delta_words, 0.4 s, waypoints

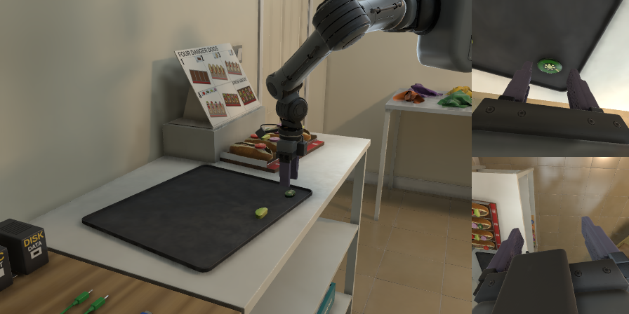R 719 6 1696, 0 100 0, 97 0 -24, 94. L 152 473 1207, 0 100 0, 45 0 89, 55. Base. Camera 529, 0 32 95, 100 0 0

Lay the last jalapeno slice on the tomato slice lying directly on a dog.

R right 0 L right 5 down 38 near 2 cw 1 close 4
